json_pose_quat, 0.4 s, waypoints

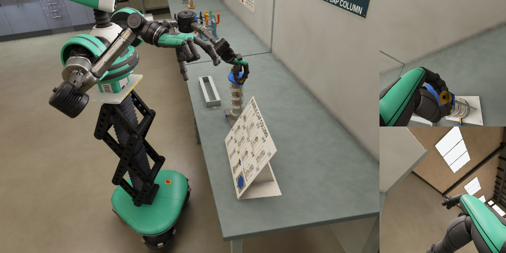R 552 -405 1399, 47 -25 -85, 86 -8 50, 96, tips 15 -10 123, 24 103 125, 6 103 125, -10 40 66, -22 39 59. L 591 163 1078, 0 0 -100, -64 -77 0, 22, tips 15 -26 123, 23 -63 124, 6 -63 124, -10 -40 64, -21 -39 58. Base. Camera 765 -1127 1740, -28 76 -58, 96 27 -11
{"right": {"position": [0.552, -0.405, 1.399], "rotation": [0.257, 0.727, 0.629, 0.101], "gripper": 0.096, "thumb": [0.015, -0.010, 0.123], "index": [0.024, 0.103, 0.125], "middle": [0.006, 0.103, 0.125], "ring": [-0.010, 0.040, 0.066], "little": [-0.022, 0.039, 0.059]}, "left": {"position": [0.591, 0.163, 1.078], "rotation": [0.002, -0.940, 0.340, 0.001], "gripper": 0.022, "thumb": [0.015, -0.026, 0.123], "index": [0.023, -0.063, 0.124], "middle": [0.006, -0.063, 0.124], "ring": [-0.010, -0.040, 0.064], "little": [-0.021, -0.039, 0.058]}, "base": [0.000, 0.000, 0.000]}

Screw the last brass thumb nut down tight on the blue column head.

{"right": {"thumb": [0.015, -0.009, 0.124], "little": [-0.021, 0.039, 0.059]}, "left": {"position": [0.589, 0.163, 1.079], "rotation": [0.002, -0.959, 0.284, 0.000], "gripper": 0.004, "thumb": [0.020, -0.064, 0.107], "index": [0.021, -0.043, 0.117], "middle": [0.005, -0.044, 0.115], "ring": [-0.010, -0.040, 0.063], "little": [-0.021, -0.039, 0.057]}}
